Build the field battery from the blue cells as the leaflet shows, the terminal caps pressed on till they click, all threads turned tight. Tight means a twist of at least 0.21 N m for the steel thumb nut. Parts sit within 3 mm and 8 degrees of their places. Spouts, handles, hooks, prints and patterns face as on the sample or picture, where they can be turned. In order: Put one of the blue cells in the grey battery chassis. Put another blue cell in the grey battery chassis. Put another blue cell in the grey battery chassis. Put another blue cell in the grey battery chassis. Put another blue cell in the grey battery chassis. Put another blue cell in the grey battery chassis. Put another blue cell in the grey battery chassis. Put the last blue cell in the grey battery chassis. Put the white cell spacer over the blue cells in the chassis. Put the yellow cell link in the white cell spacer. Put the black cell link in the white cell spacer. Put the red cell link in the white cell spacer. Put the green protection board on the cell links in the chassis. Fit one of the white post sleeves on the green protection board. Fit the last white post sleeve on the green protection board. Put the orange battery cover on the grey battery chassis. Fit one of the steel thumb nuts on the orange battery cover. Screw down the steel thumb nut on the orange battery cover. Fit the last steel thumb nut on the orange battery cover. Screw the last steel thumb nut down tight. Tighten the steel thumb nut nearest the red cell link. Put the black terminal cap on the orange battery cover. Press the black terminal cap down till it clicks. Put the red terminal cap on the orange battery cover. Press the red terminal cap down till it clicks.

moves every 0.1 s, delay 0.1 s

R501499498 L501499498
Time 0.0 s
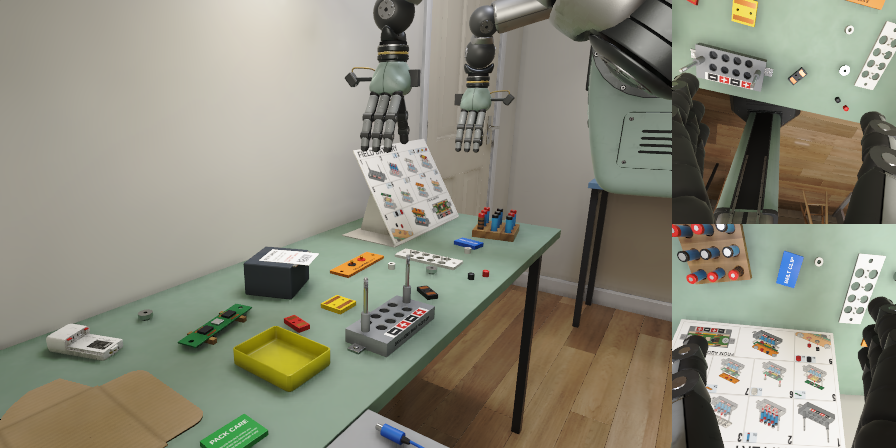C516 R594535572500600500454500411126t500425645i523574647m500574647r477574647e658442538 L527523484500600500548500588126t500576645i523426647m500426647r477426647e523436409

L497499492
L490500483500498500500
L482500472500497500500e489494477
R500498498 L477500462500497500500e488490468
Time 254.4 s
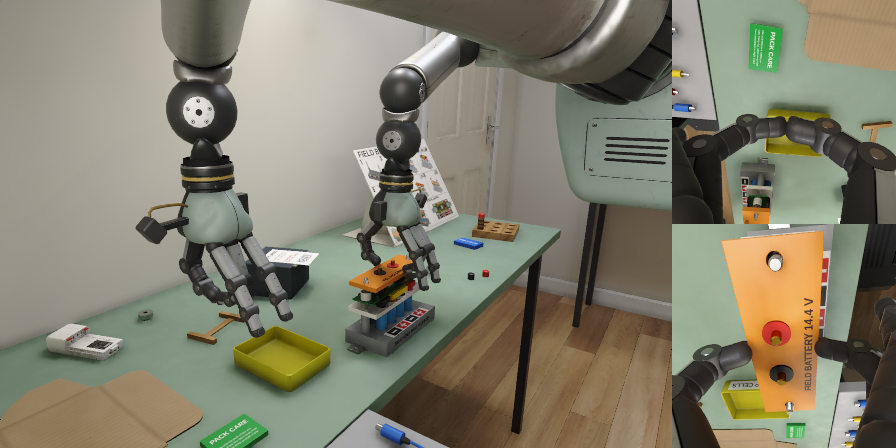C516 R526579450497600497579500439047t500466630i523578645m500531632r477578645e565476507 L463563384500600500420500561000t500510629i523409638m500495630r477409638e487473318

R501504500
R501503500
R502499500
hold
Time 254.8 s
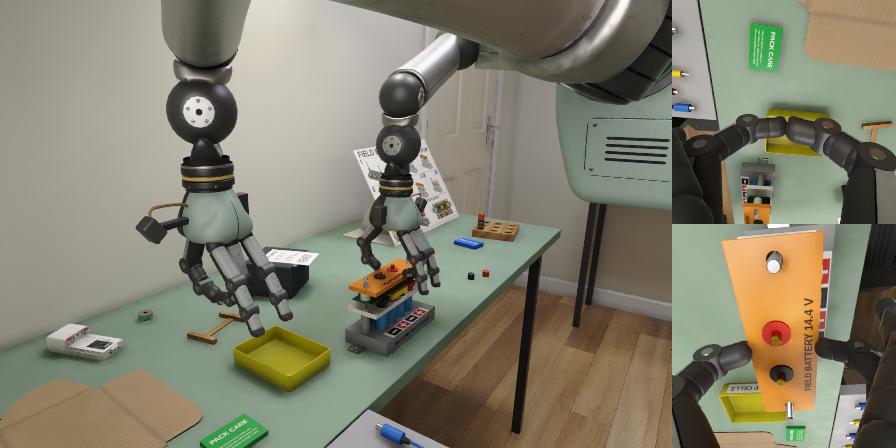C516 R526581449497600497579500439048t500466630i523578645m500531631r477578645e565477507 L463563384500600500420500561000t500510629i523409638m500495630r477409638e487473318

hold
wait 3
Rt500511496m500483493
R501499501t500504499m500494498
Rt500500501m500500501
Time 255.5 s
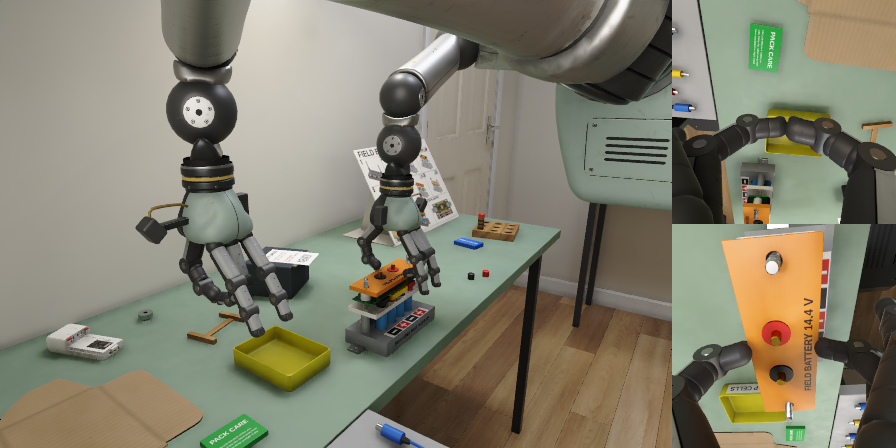C516 R526581449497600497579500439047t500466630i523578645m500531631r477578645e565477507 L463563384500600500420500561000t500510629i523409638m500495630r477409638e487473318

Rt500499501m500501501
Rm500502502
Rt500499502m500502503
Rt500497505m500504506
R501500500t500496507i500508496m500507509r500508496
Rt500496505i500515491m500507508r500514492
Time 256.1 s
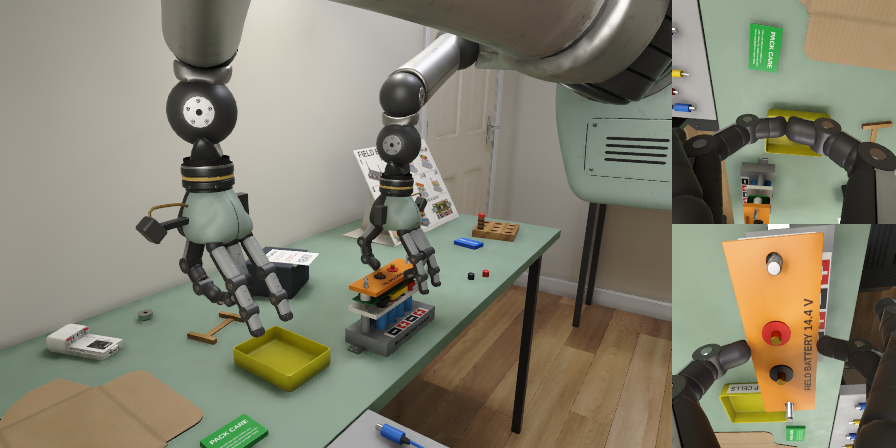C516 R526580450497600497579500439052t500464633i523578645m500534635r477578645e565477507 L463563384500600500420500561000t500510629i523409638m500495630r477409638e487473318

Rt500497503i500519488m500504503r500516491
Ri500516490m500500499r500515490
Ri500512492r500512491
R502498500i500507495r500509493
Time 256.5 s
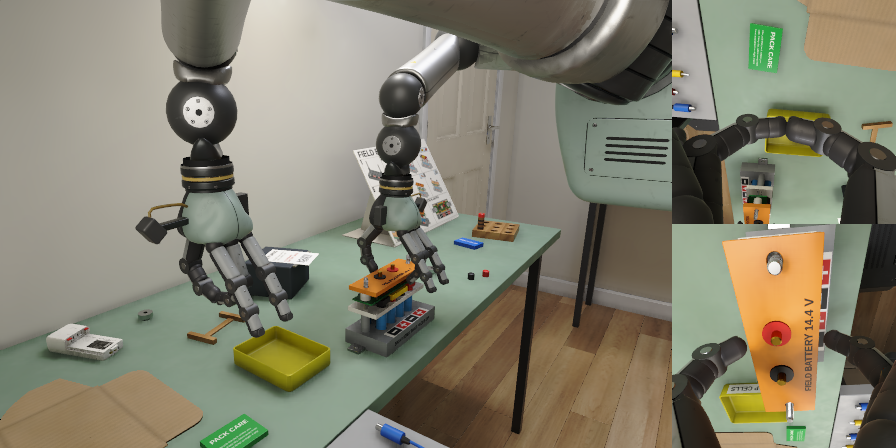C516 R526581450497600497579500439062t500460639i523595635m500540641r477593637e565477507 L463563384500600500420500561000t500510629i523409638m500495630r477409638e487473318

R502492500i500503497
R502486501
R506481507501501500500r500501499
R512480515501501499500t500499500i500501499
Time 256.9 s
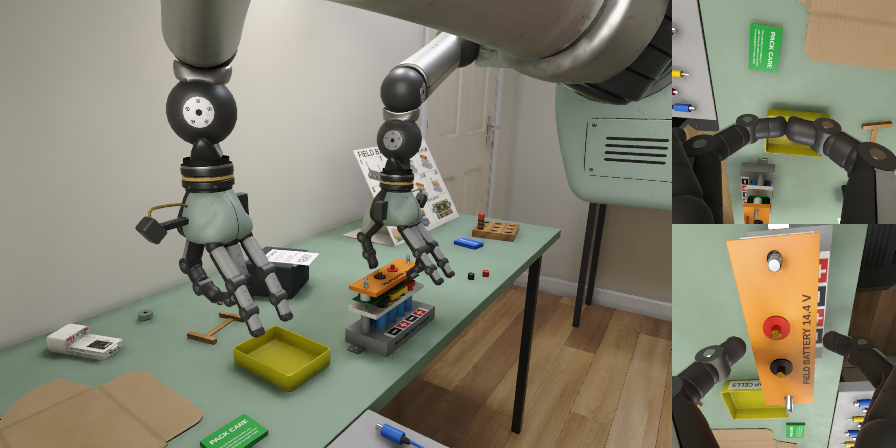C516 R526578450497600497579500439062t500460638i523601630m500539640r477602629e566475507 L463563384500600500420500561000t500510629i523409638m500495630r477409638e487473318

R518486523502500499500
R522493528502500499500
R520498525501500499500r500502498
R515500517501500499500
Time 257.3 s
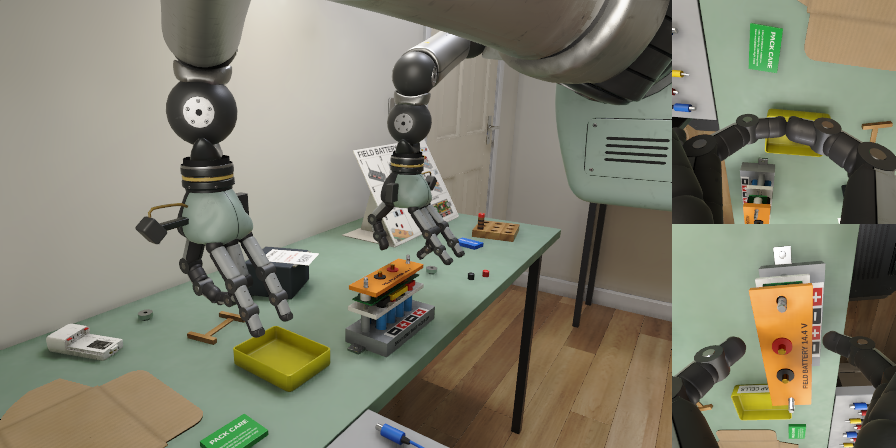C516 R533572459498600499579501439062t500459638i523602629m500539640r477601631e573471514 L463563384500600500420500561000t500510629i523409638m500495630r477409638e487473318

R508500509501500499500
hold
hold
hold
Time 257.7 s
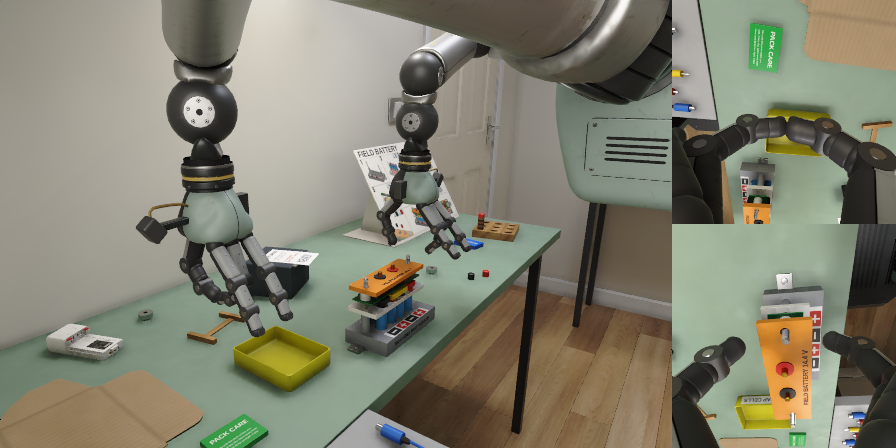C516 R536572463499600500579501439062t500459638i523602629m500539640r477601631e576471518 L463563384500600500420500561000t500510629i523409638m500495630r477409638e487473318

B500500499
B504501491
B510502477
B517503461
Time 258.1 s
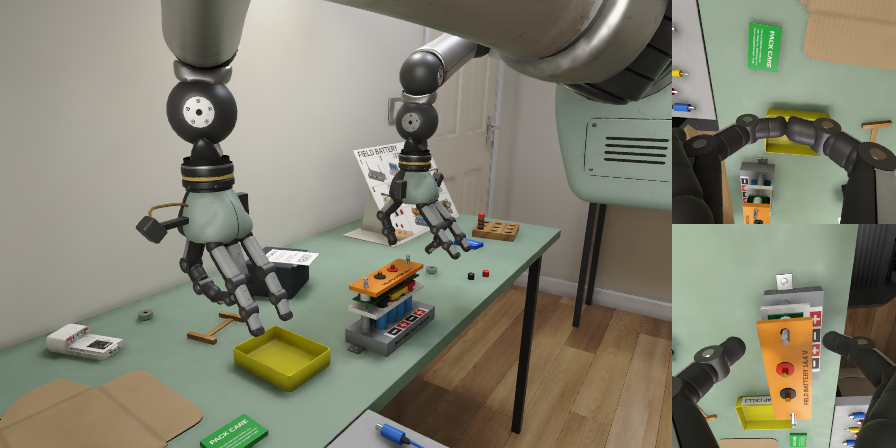C516 R537572464499600500578501438062t500459638i523602629m500539640r477601631e577471518 L463563385500600500421500561000t500510629i523409638m500495630r477409638e485473320

B523504448
B528505438
B530505433
B530504432
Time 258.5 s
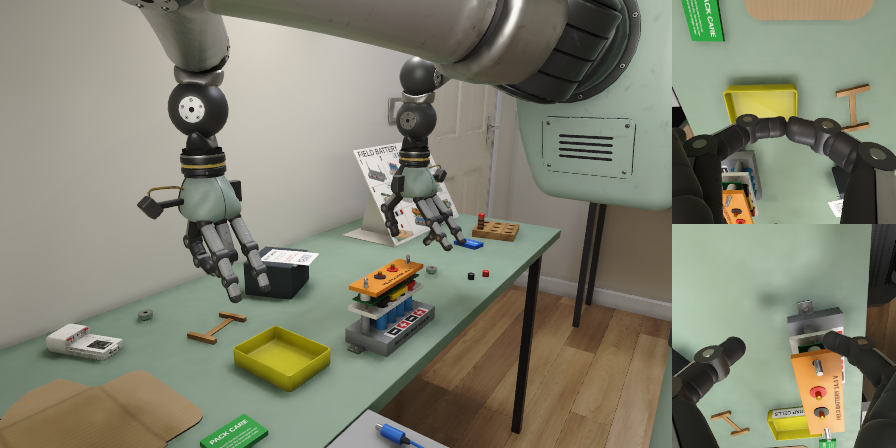C516 R539572479500600500568501427062t500459638i523602629m500539640r477601631e587471526 L454563413500600500431500572000t500510629i523409638m500495630r477409638e467473345

B528504435
B524504443
B520503454
B514502469
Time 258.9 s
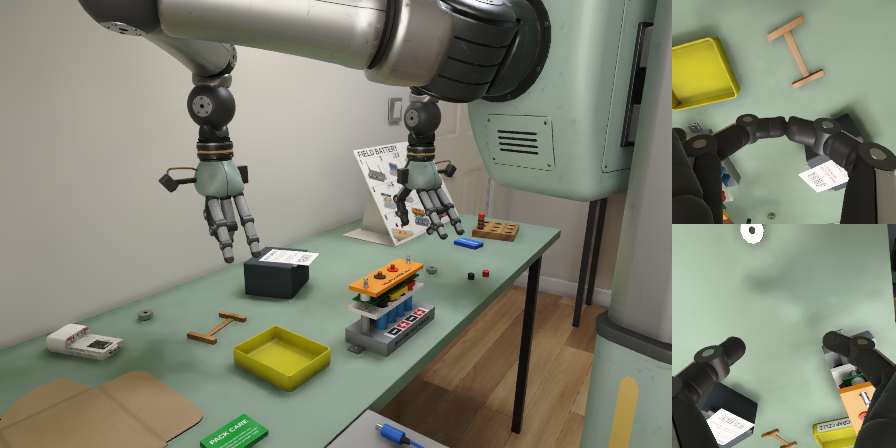C516 R546572499500600500553500415062t500459638i523602629m500539640r477601631e602471535 L450563450500600500447501585000t500510629i523409638m500495630r477409638e449473380

B506501484
hold
hold
hold
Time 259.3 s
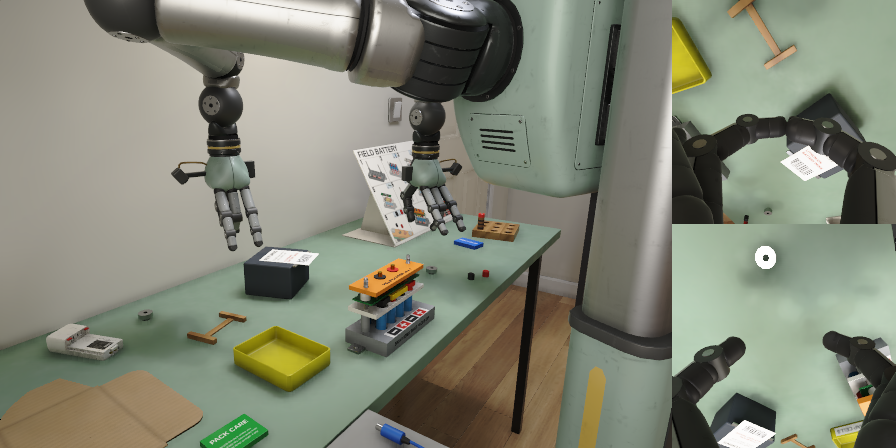C516 R549572504500600500547500412062t500459638i523602629m500539640r477601631e608471537 L450563461500600499452501588000t500510629i523409638m500495630r477409638e445473391

hold
hold
hold
hold
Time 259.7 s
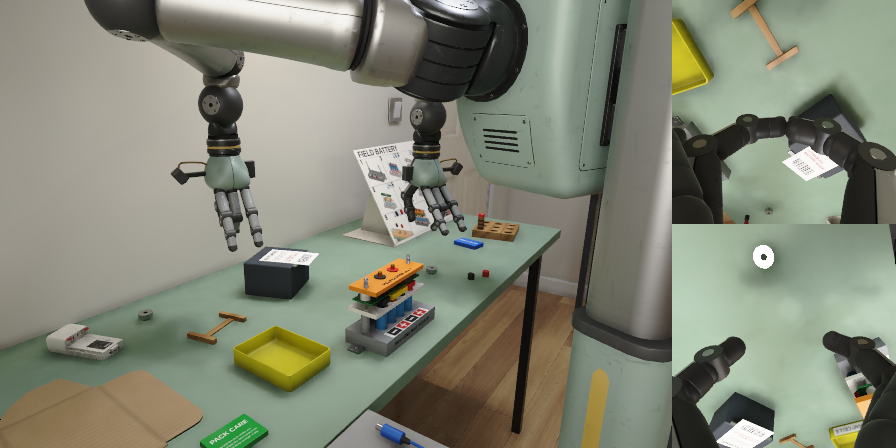C516 R549572504500600501547501412062t500459638i523602629m500539640r477601631e607471537 L450563461500600500452500588000t500510629i523409638m500495630r477409638e445473391

hold
Lt500500501m500501499
Lt500508507i500498498m500492507r500498498
Lt500529518i500493495m500466519r500493495
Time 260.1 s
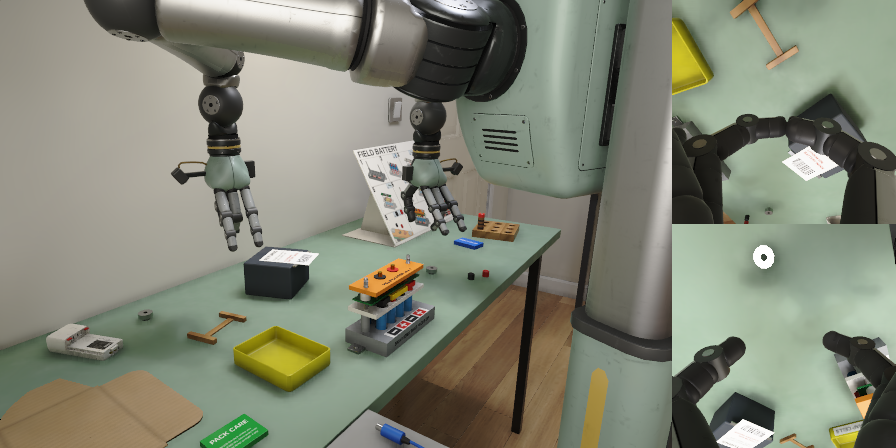C516 R549572504500600501547501412062t500459638i523602629m500539640r477601631e607471537 L450563461500600500452500588000t500510629i523409638m500495630r477409638e445473391

Lt500555518i500490492m500442518r500490492
Lt500558510i500491493m500441509r500491493
Lt500541501i500494495m500461499r500494495
Lt500521497m500480496
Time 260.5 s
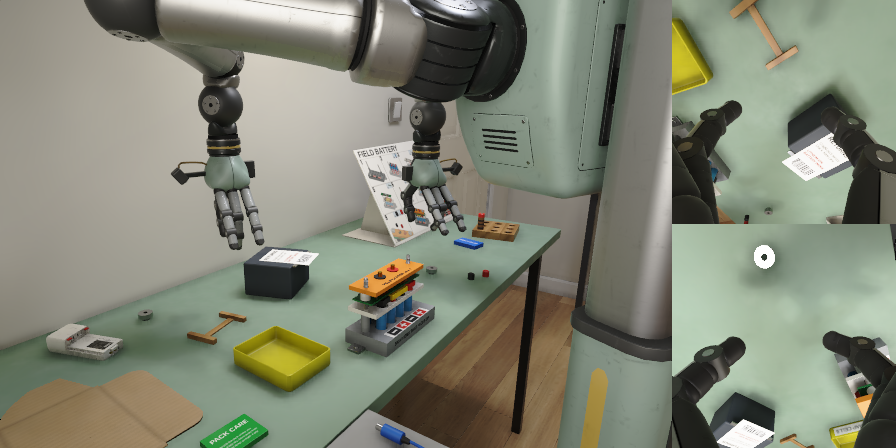C516 R549572504500600501547501412062t500459638i523602629m500539640r477601631e607471537 L450563461500600500452500588088t500551649i523401632m500446651r477401632e445473391

Lt500510497
Li500499499r500499499
R504499502 L499501500500498500500t500500499m500501500
R511496510e511489501 L493505499500493500500t500496499m500506499
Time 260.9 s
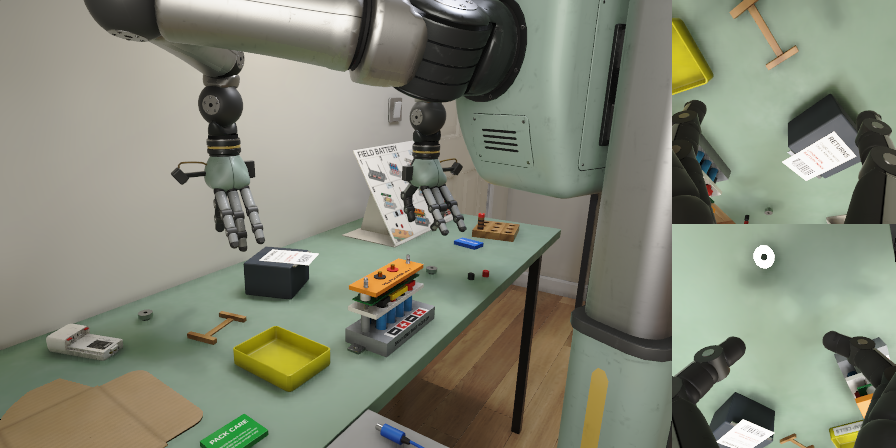C516 R549572504500600501547501412062t500459638i523602629m500539640r477601631e607471537 L450563461500600500452500588126t500573646i523398629m500427647r477398629e445473391

R519493520e522481502 L485510499500487500500t500492499m500509499
R527489528e535485505 L477515499500481500500t500490499m500510499
R532488534e543490506 L472520498500477501500t500490500m500510500
R534487537 L468521498500474501500t500492500m500510500
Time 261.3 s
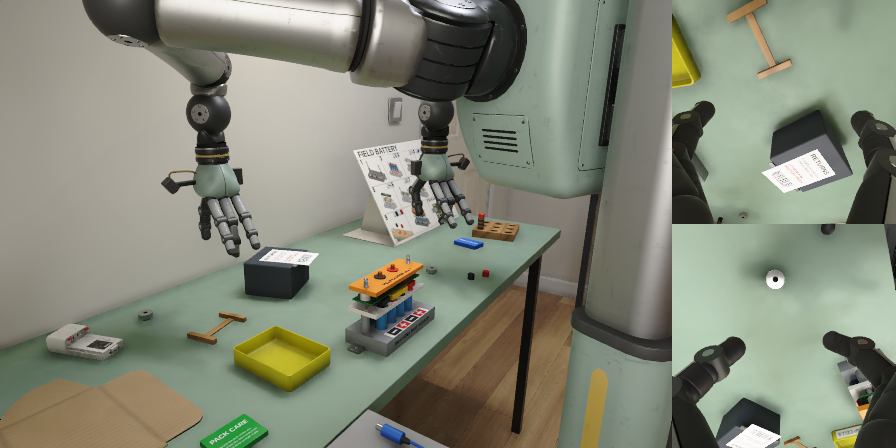C516 R555570510500600501547501412062t500459638i523602629m500539640r477601631e617465538 L445567461501600500440501580115t500567645i523398629m500434647r477398629e445475392

R533488533499500499500 L467522498500473501500t500494500m500511500
R526490526 L467523498500472501500t500494500m500512500
R518493518 L466523498500472501500t500494500m500512500
R509496509 L466522498501473501500t500493500m500512500
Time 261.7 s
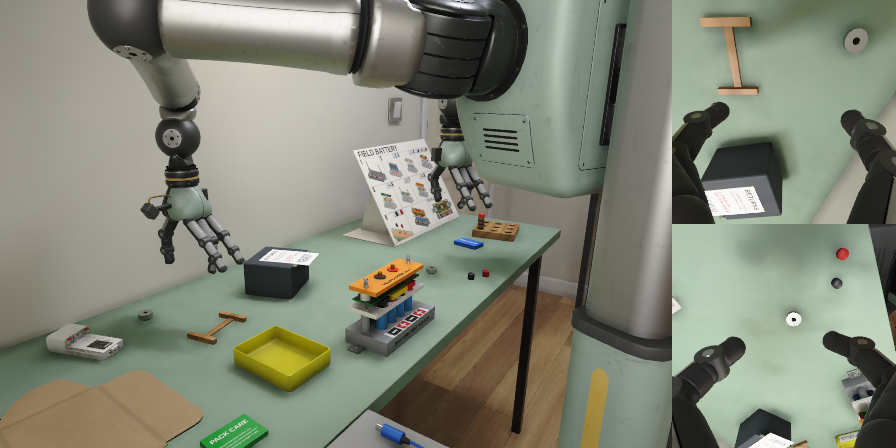C516 R569565525500600499547500412062t500459638i523602629m500539640r477601631e636462539 L430577460500600499413501550094t500558645i523398629m500447647r477398629e444479395

R503499502 L466522498501473501500t500492500m500512500
L468521498500474501500t500492499m500512500
L471519499500477501500t500491499m500512500
L479514499500482501500t500491500m500511500
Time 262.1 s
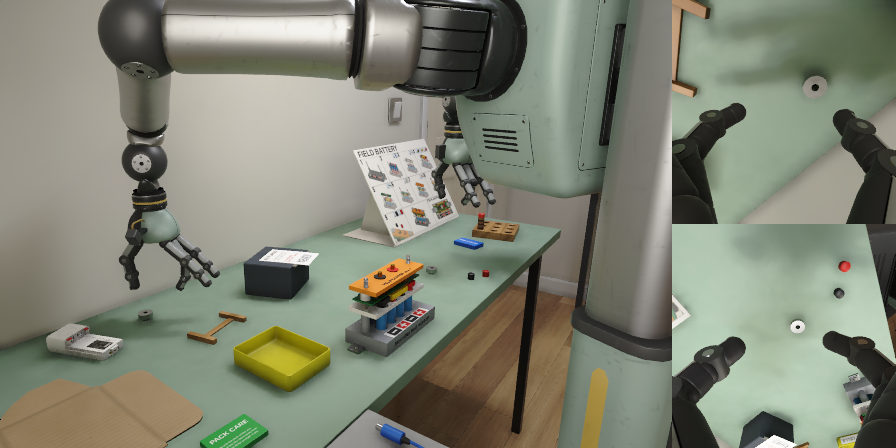C516 R572564528500600500547500412062t500459638i523602629m500539640r477601631e638462539 L413589460500600499400500505071t500550645i523398629m500462647r477398629e443484401

L486509499500487501500t500491500m500505500
L494503499t500491500m500505500
L500500499501499500500t500490500
Lt500489500
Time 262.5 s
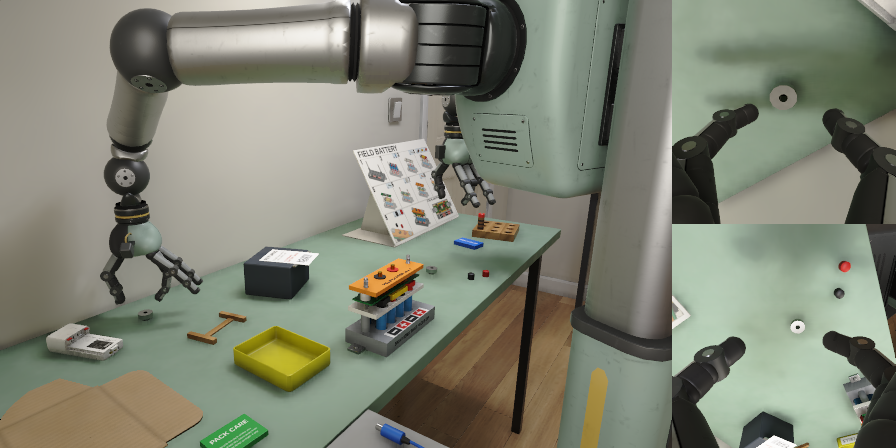C516 R572564528500600500547500412062t500459638i523602629m500539640r477601631e638462539 L405594459500600499401500485052t500541645i523398629m500471647r477398629e444487406

Lt500499500m500503500
Lt500492498i500502502m500513496r500503502
Lt500498500i500499500m500499500r500499500
L502504500t500495500m500497500r500499500
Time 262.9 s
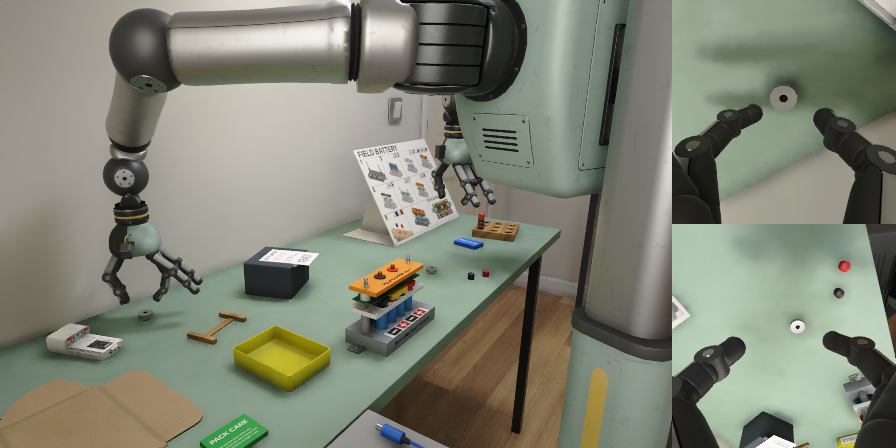C516 R572564528500600500547500412062t500459638i523602629m500539640r477601631e638462539 L405594459500600500401500485040t500534645i523398629m500476646r477398629e444487405

L502510499t500499501m500495502
L502514498500500501500t500492498i500503503m500511497r500503503
L501514499t500499500i500501500m500499500r500501501
L501510499t500498500
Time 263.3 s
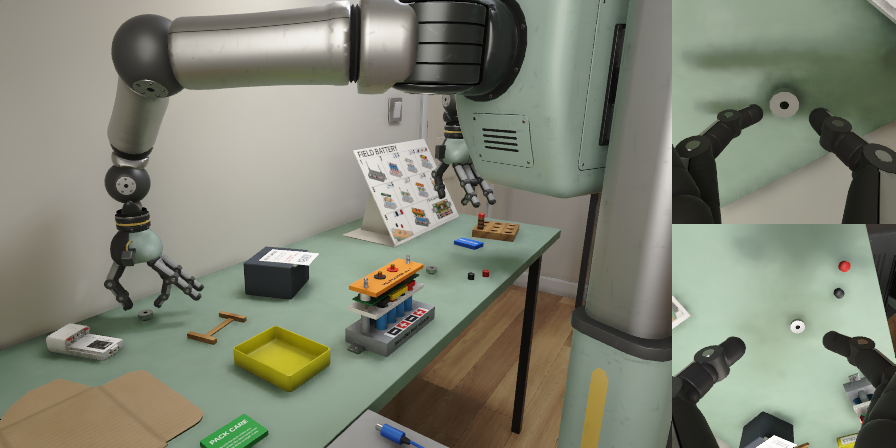C516 R572564528500600500547500412062t500459638i523602629m500539640r477601631e638462539 L406597459500600500401500485038t500531645i523397629m500475646r477397629e444489406

L501506499
Lm500496501r500499499
Li500498498
hold
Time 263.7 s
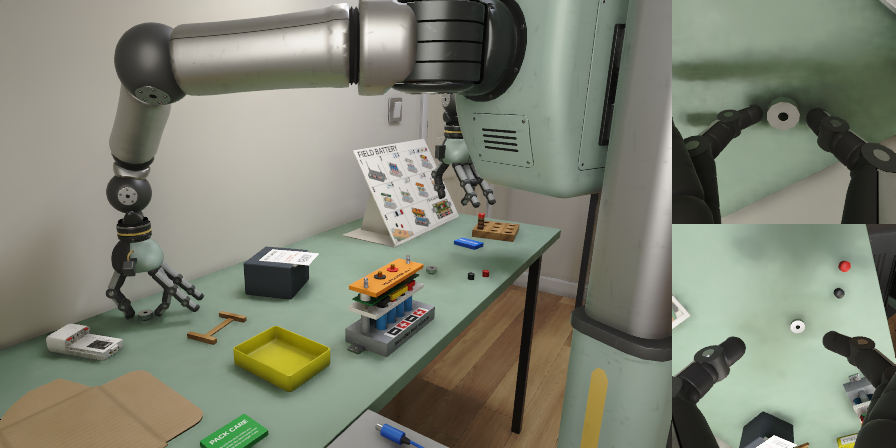C516 R572564528500600500547500412062t500459638i523602629m500539640r477601631e638462539 L405602459500600500401500485036t500528645i523402633m500474646r477398630e444491407

L502499500i500498498r500499499
Lt500499500i500495496m500501500
Lt500496500m500505500
hold
Lt500496500m500505500
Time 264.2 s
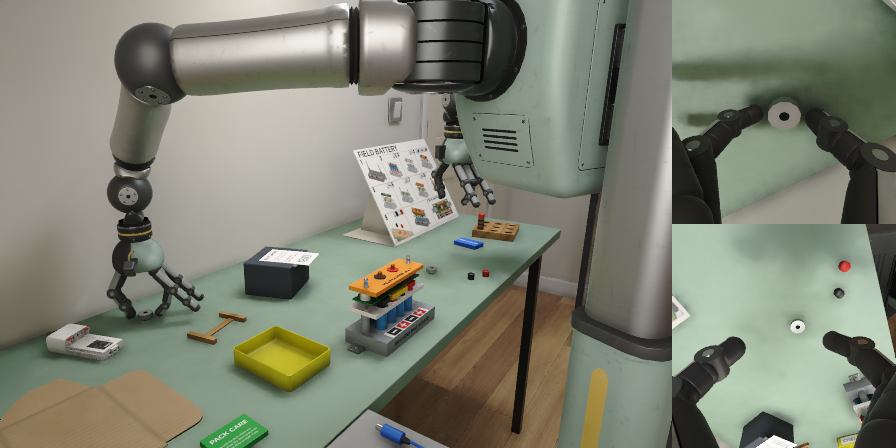C516 R572564528500600500547500412062t500459638i523602629m500539640r477601631e638462539 L406602459500600500401500485033t500526645i523400631m500476647r477399631e444491407

Lt500496500m500505500
Lt500496500m500505500
Lt500496500m500505500
Lt500501500m500501500
Lt500496499m500507498r500500499
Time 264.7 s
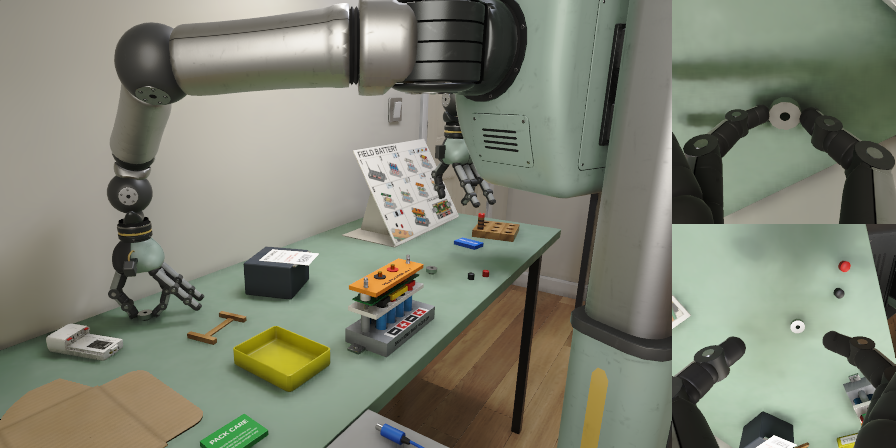C516 R572564528500600500547500412062t500459638i523602629m500539640r477601631e638462539 L406602459500600500401500485024t500522645i523398630m500481647r477399631e444491407

Lt500491497i500503502m500514494r500503502
L501498499t500487496i500506505m500519492r500506505
L501494499i500508507r500506505
L501489500t500487495i500506505m500518493r500505503
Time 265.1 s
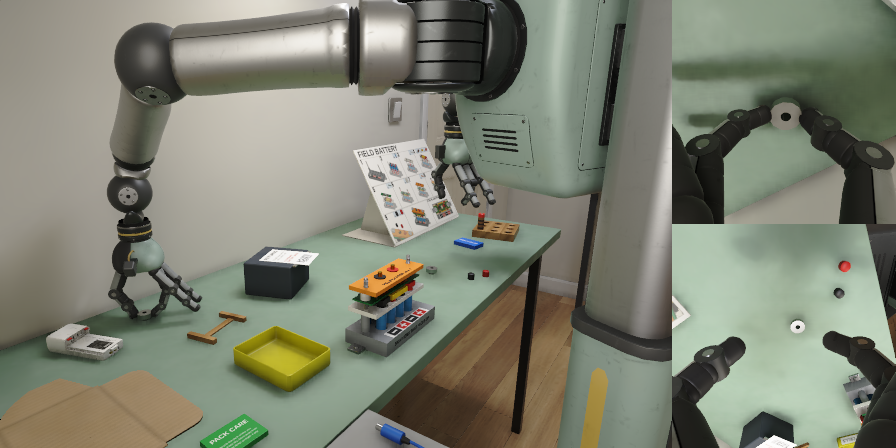C516 R572564528500600500547500412062t500459638i523602629m500539640r477601631e638462539 L406602459500600500401500485021t500522645i523403634m500483646r477404635e444491407

L501485500i500505503r500504503
L501482499
L501481499t500488496i500502501r500505503
L502482500i500499499r500502501
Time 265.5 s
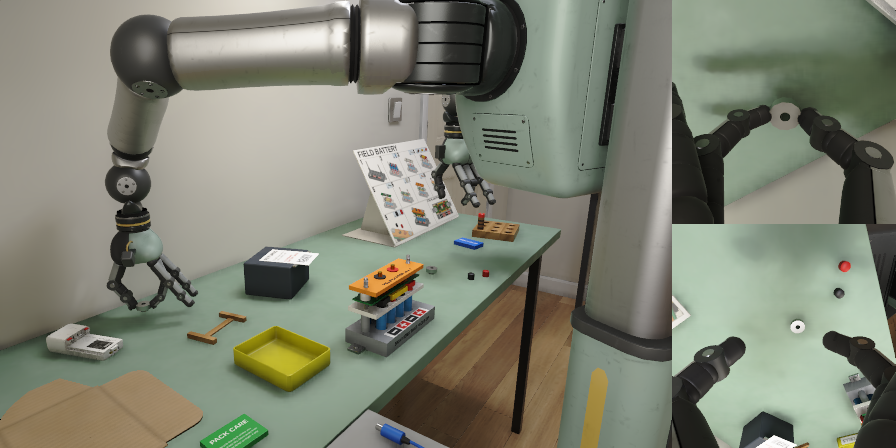C516 R572564528500600500547500412062t500459638i523602629m500539640r477601631e638462539 L405596459499600500401500485021t500521644i523412641m500483646r477409639e444489405

L502488500
Lr500502501
Lr500504502
hold
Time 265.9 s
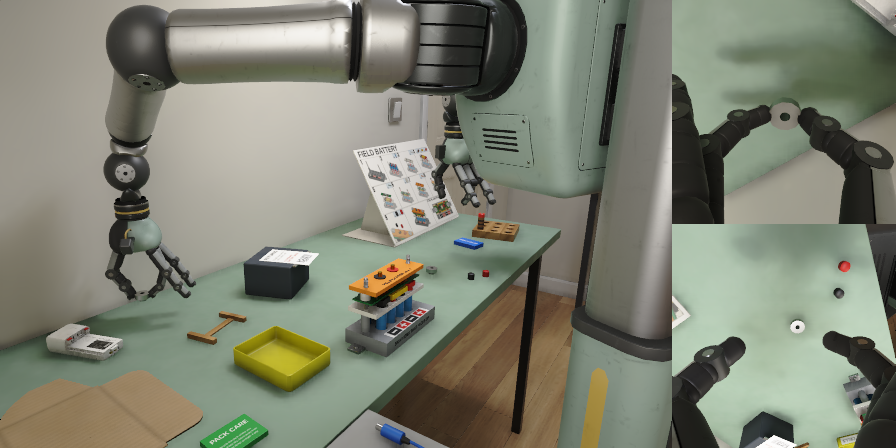C516 R572564528500600500547500412062t500459638i523602629m500539640r477601631e638462539 L406592459500600500401500485021t500521644i523416643m500483646r477413641e444487404

L502498500r500504502
L508492503r500504502
L516484508
L525476513r500504502
L532470517
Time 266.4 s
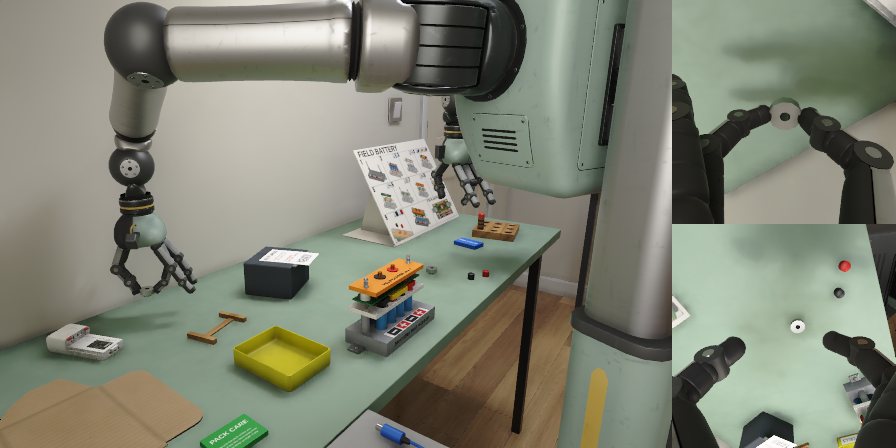C516 R572564528500600500547500412062t500459638i523602629m500539640r477601631e638462539 L409589461500600500401500485021t500521644i523416643m500483646r477418644e444485403

L536467519
L536467519
L535467519e502483511
L534469518e503479514
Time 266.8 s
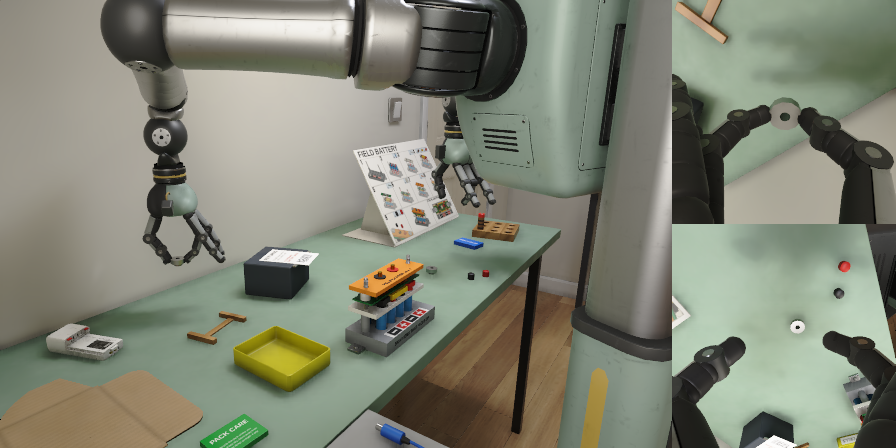C516 R572564528500600500547500412062t500459638i523602629m500539640r477601631e638462539 L423575469499600500401499485021t500521644i523416643m500483646r477421645e444481402

L529473515e503481513
L521481510e503484511
L512489505e503488510
Le501497505
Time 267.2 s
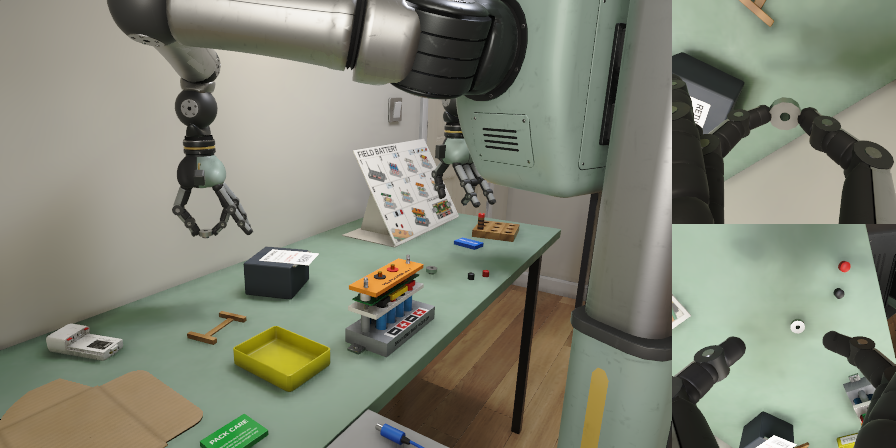C516 R572564528500600500547500412062t500459638i523602629m500539640r477601631e638462539 L435564476499600500401499485021t500521644i523416643m500483646r477421645e445472406

hold
hold
L501499500500500500500
B497496502
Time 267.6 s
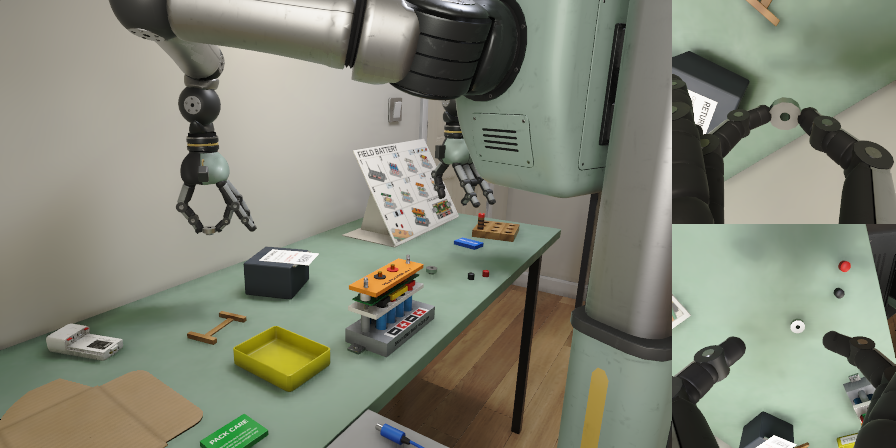C516 R572564528500600500547500412062t500459638i523602629m500539640r477601631e638462539 L436564476500600500401500485021t500521644i523416643m500483646r477421645e445472406

B492488505
B486478510
B480469514
B475461517
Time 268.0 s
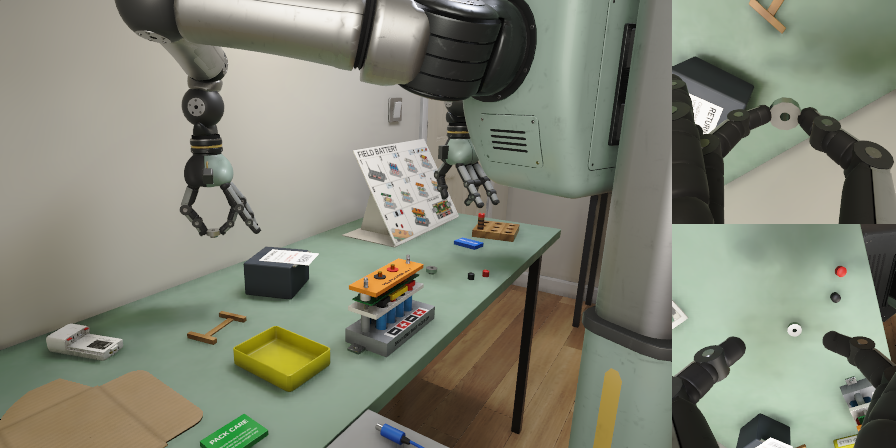C516 R575564527501600500549499413062t500459638i523602629m500539640r477601631e642462539 L440564473500600500401500483021t500521644i523416643m500483646r477421645e451472403

B471454519
B469450521
B467447523
B466445525
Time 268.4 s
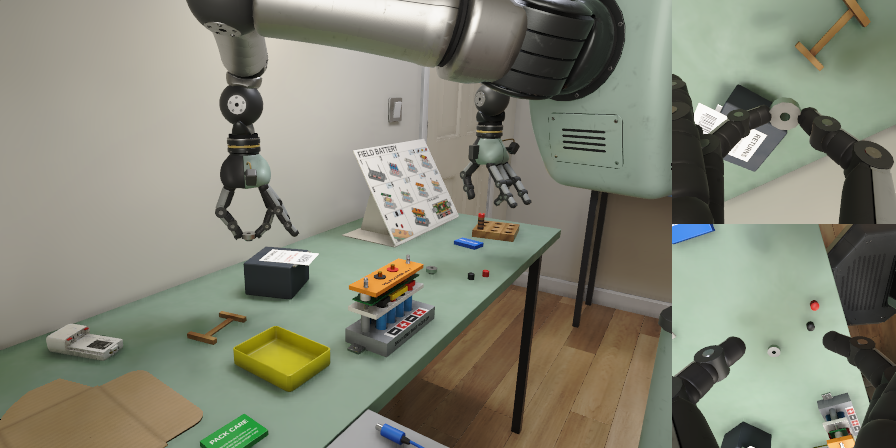C516 R592563525500600500554500416062t500459638i523602629m500539640r477601631e658462541 L461563463500600500403500478021t500521644i523416643m500483646r477421645e475472394

B466446524
B467448523
B469451522
B472455520
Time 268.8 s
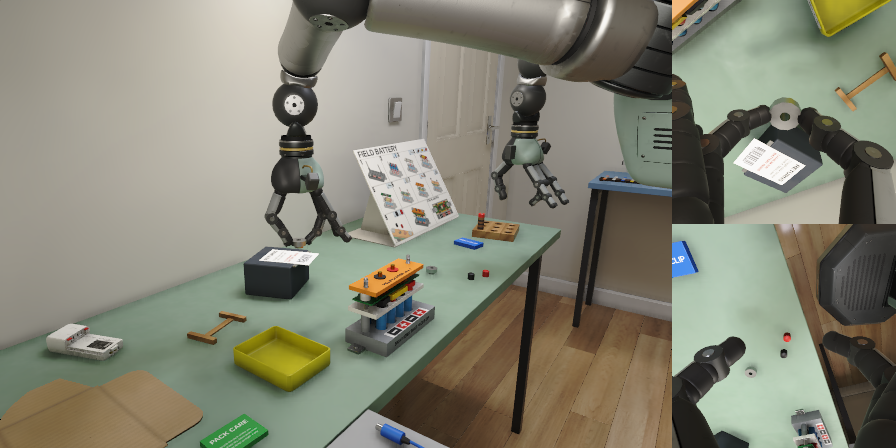C516 R612563524500600500560500420062t500459638i523602629m500539640r477601631e676462544 L486563452500600500404500470021t500521644i523416643m500483646r477421645e504472384

B476462516
B481470513
L499500499 B486479510
B492488506
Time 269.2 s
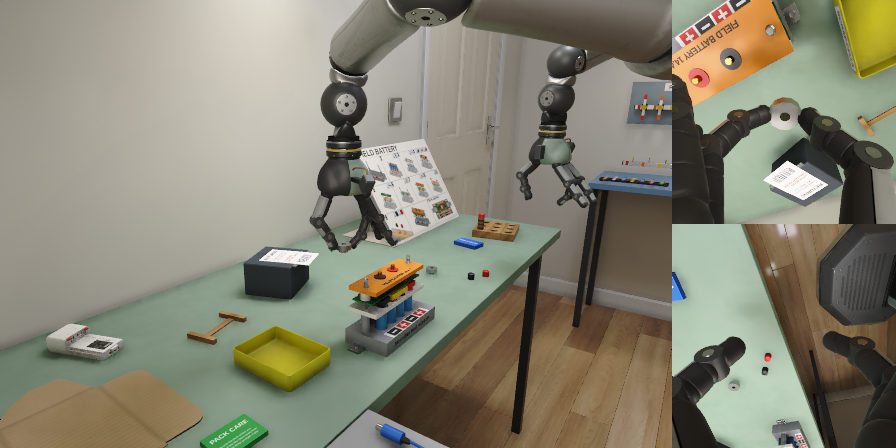C516 R627564524500600500564500423062t500459638i523602629m500539640r477601631e689462548 L505563446499600500406499465021t500521644i523416643m500483646r477421645e526472379

hold
hold
hold
hold
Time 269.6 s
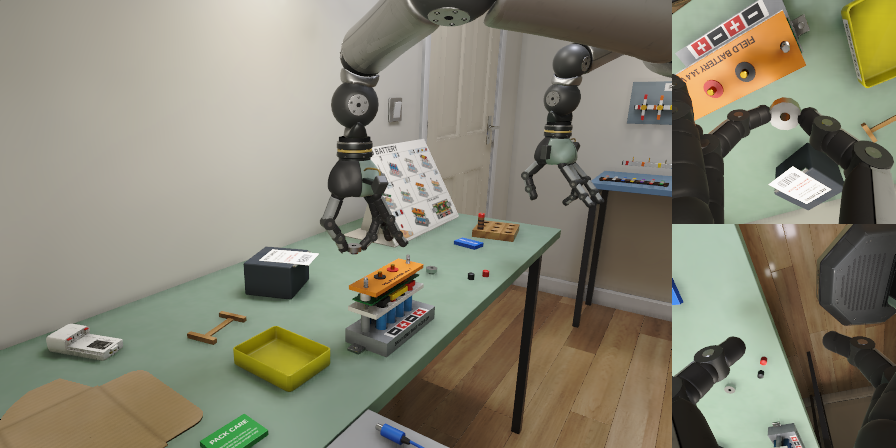C516 R629564524500600500565500424062t500459638i523602629m500539640r477601631e691462548 L507564445500600500407500464021t500521644i523416643m500483646r477421645e530472378

hold
hold
hold
hold
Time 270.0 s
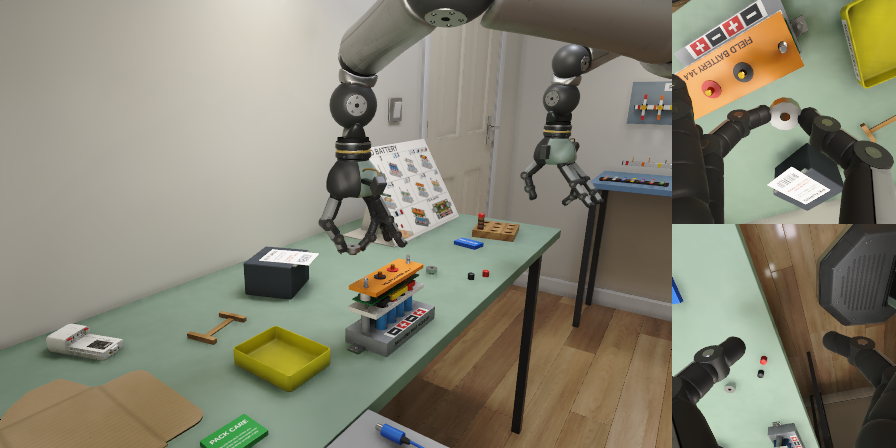C516 R629563524500600500565500424062t500459638i523602629m500539640r477601631e692462548 L507563444500600500407500464021t500521644i523416643m500483646r477421645e530472378

hold
hold
L506499503500489500500
L511499506500478500500
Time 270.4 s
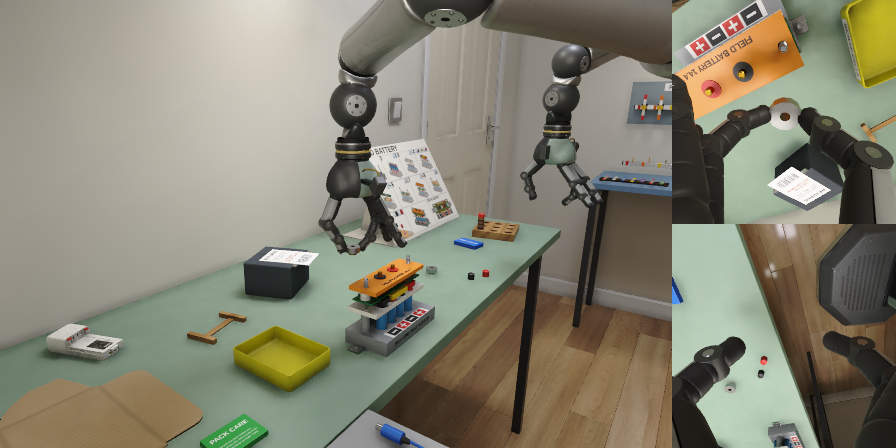C516 R629564524500600500565500424062t500459638i523602629m500539640r477601631e692462548 L507564444500600500407500464021t500521644i523416643m500483646r477421645e530472378

L514500508500473501500e500496508
L514500508500471501500e500494509
L514499508500470500500e500496509
L514500508500470500500
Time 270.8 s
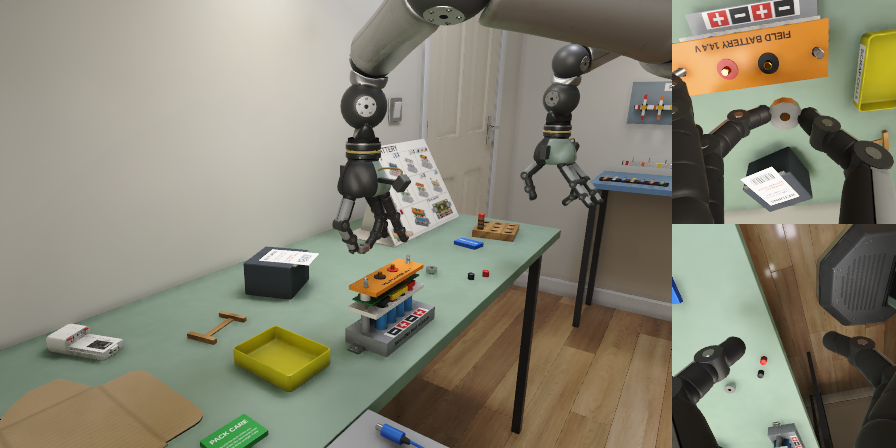C516 R629564524500600500565500424062t500459638i523602629m500539640r477601631e692462548 L512564448499600500427499432021t500521644i523416643m500483646r477421645e530471380

L514500508500470500500
L514500508500470500500
L513500508500470500500e500495511
L514500508500470500500e500494511
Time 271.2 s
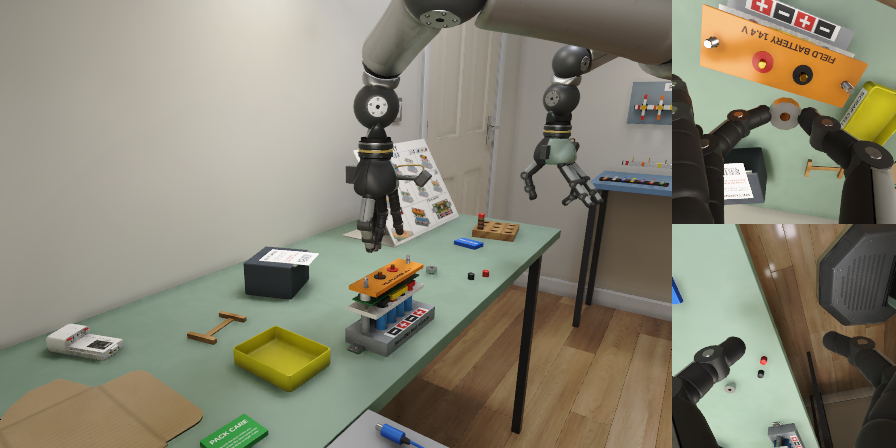C516 R629564524500600500565500424062t500459638i523602629m500539640r477601631e692462548 L517564451500600500464500407021t500521644i523416643m500483646r477421645e530471383

L514499509500469500500e500497511
L514500508500469500500
L514500508500470500500
L514500508500470500500e500498511
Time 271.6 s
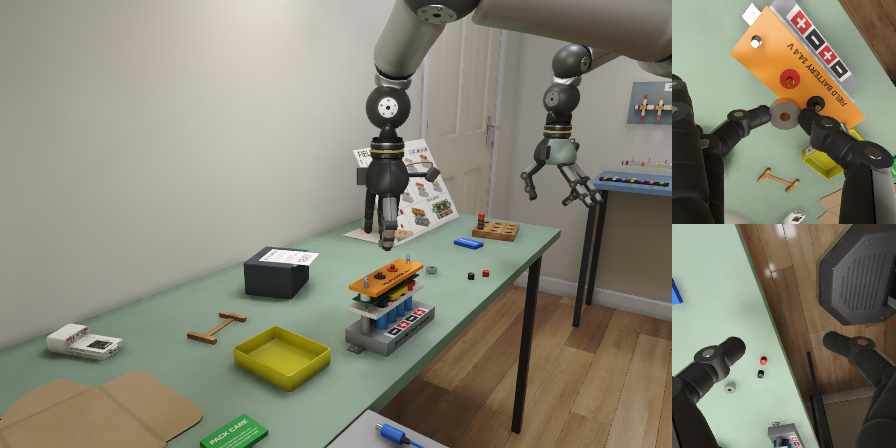C516 R629564524500600500565500424062t500459638i523602629m500539640r477601631e692462548 L522565455500600500505500400021t500521644i523416643m500483646r477421645e530470386

L514500509500470500500e501493512
L514499509500470500500e501496512
L514500508500470501500e500501510
L513500508500470501500
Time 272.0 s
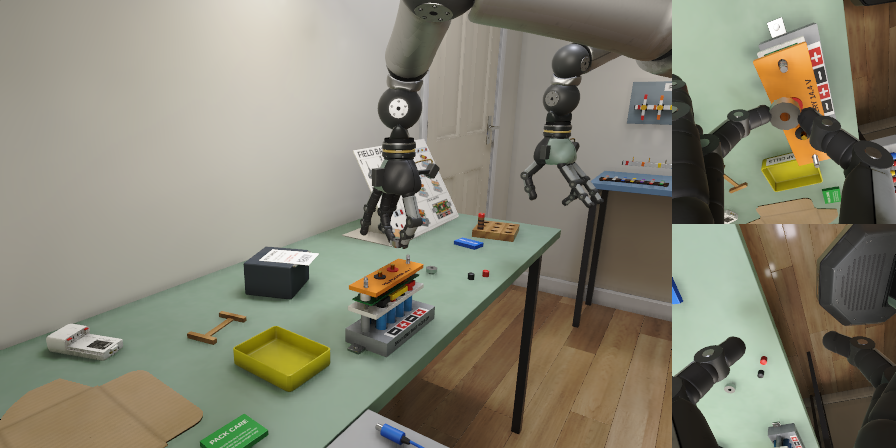C516 R629564524500600500565500424062t500459638i523602629m500539640r477601631e692462548 L529565459500600499553499415021t500521644i523416643m500483646r477421645e530469390

L512500507500472500500
L511500506500476500500
L507500503500485500500
L503499501
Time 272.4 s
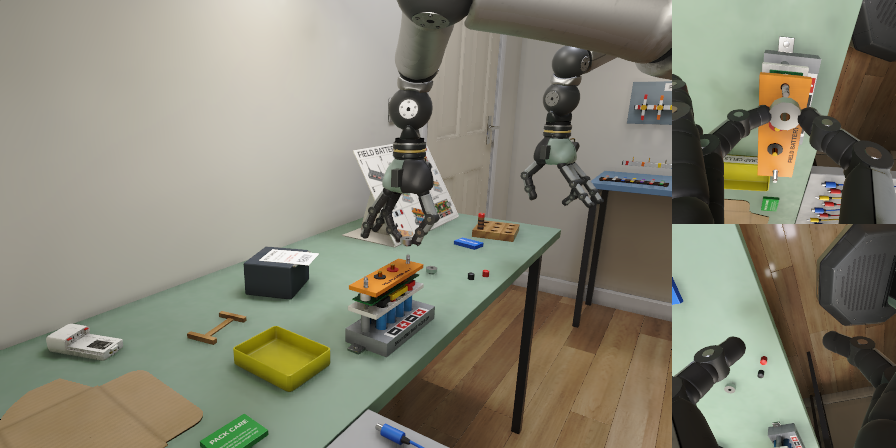C516 R629564524500600500565500424062t500459638i523602629m500539640r477601631e692462548 L533566462500600499581499441021t500521644i523416643m500483646r477421645e530470394

hold
hold
L501500499
L501502500
L501504500
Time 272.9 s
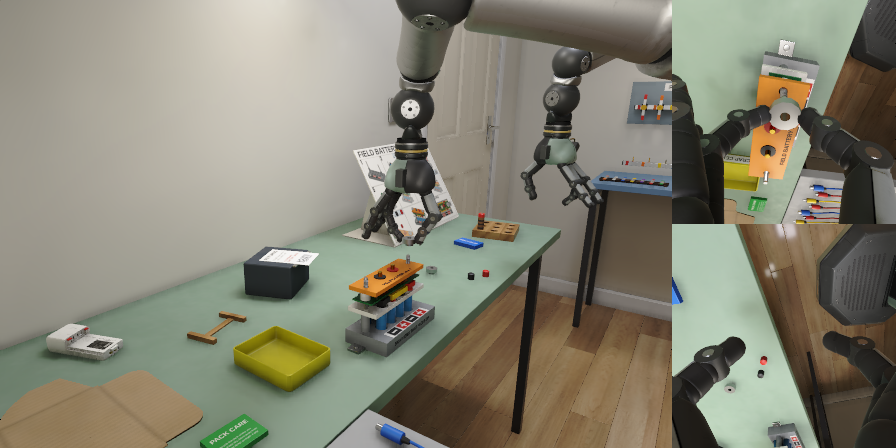C516 R629564524500600500565500424062t500459638i523602629m500539640r477601631e692462548 L534566463500600500585499448021t500521644i523416643m500483646r477421645e530471394

L501504499
L501504499
L501504499
L501504500
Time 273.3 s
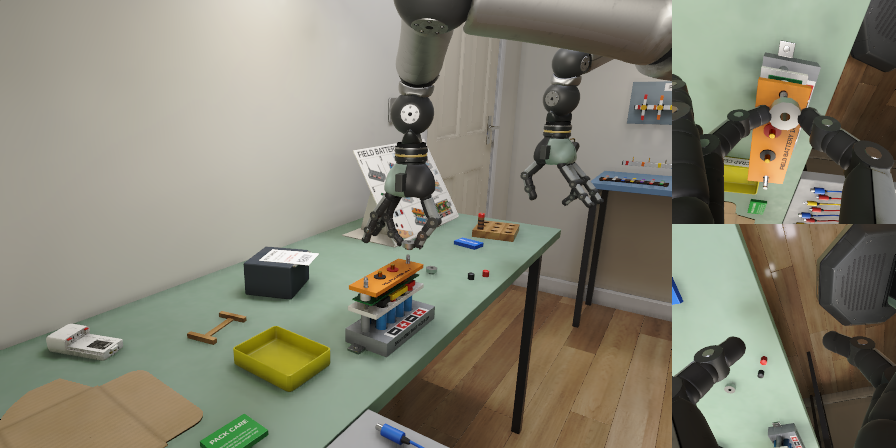C516 R629564524500600500565500424062t500459638i523602629m500539640r477601631e692462548 L534568463500600499585499448021t500521644i523416643m500483646r477421645e530472394

L501504500
L501504500
L501504499
L501504499
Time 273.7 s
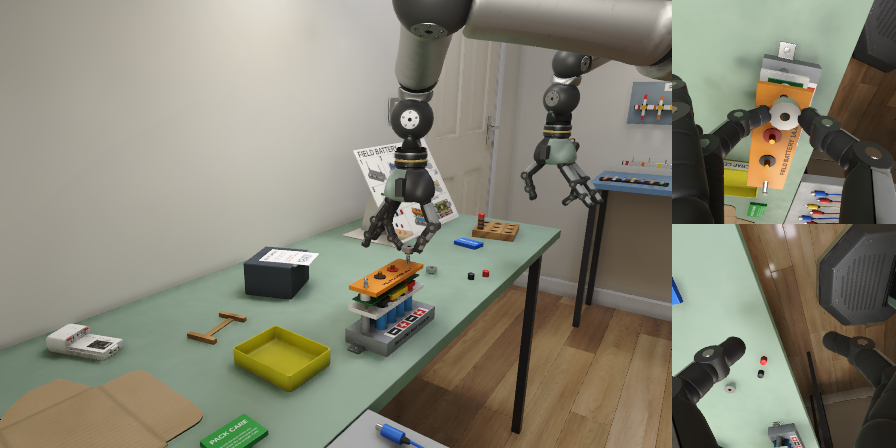C516 R629564524500600500565500424062t500459638i523602629m500539640r477601631e692462548 L534570463500600499585499448021t500521644i523416643m500483646r477421645e530473395

L501504499
L501504500
L501504500
L501504500
